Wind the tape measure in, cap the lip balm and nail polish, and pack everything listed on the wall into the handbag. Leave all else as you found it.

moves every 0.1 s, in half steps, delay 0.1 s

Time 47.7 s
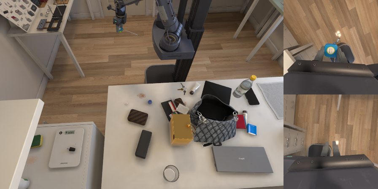C558 R485684597458590490478500597011e580600612 L453696525482598510548500588041e518599478

hold
B500500501
B500502506
B500504512
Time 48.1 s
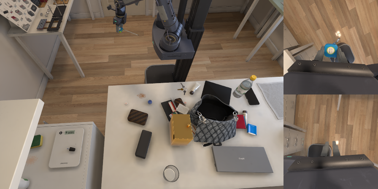C558 R484684596458590490477500597011e580600612 L453695524482598510547500588041e519599478

B500505520
B500507527
B501509534
B501511540
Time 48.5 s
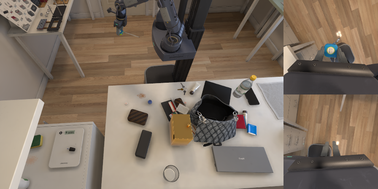C558 R481684587459590487470500595011e575600610 L455695513481598509541500591041e524599472

B500513546
B500515552
B500517559
B500517564
